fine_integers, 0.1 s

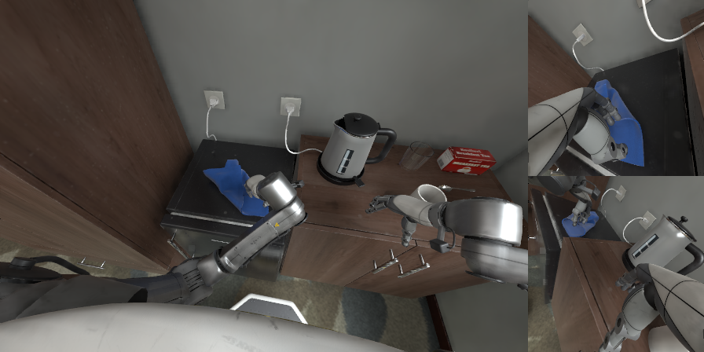R 429 -303 862, -4 -3 -100, 82 57 -5, 104, tips 9 -10 133, 25 112 135, 6 113 135, -11 113 131. L 506 87 788, 1 0 -100, -75 -66 0, 43, tips 14 -21 134, 25 -80 135, 7 -81 135, -11 -81 131. Base. Head 10 52. Camera 128 10 1414, 60 11 -79, 17 -99 0
42947,-30267,86162,-14404,-27632,687,10370,876,-999,13307,2486,11228,13491,649,11271,13533,-1135,11312,13133,50611,8668,78832,28602,-12989,99,4311,1376,-2122,13395,2486,-8044,13513,669,-8063,13528,-1141,-8059,13134,0,0,0,1705,9075

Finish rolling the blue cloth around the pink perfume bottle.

42960,-30238,86165,-14400,-27628,683,10370,877,-993,13308,2491,11221,13493,655,11266,13535,-1140,11305,13136,50075,8277,75888,28914,-12175,-58,4272,1353,-2167,13374,2460,-8086,13576,637,-8111,13530,-1137,-8041,13103,17,-24,-1,1699,9074
